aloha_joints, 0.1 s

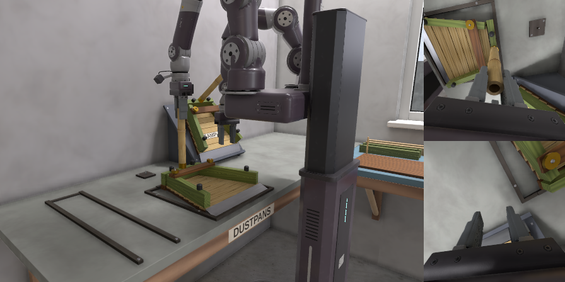R joints -31 24 46 106 -1 4 54, 301 -44 135, 0 0 -100, 37 93 0, 44. L joints -3 4 36 116 0 24 -107, 341 177 260, 0 0 -100, 94 -34 0, 27. Torso joints 815. Base. Camera -456 922 388, 64 -74 -20, -75 -66 0
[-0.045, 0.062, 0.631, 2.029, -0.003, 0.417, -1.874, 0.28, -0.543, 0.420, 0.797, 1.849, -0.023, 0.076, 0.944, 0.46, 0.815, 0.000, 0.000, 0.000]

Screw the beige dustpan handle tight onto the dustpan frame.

[-0.042, 0.062, 0.633, 2.032, -0.001, 0.414, -1.886, 0.42, -0.544, 0.419, 0.798, 1.850, -0.024, 0.076, 0.945, 0.46, 0.815, 0.000, 0.000, 0.000]
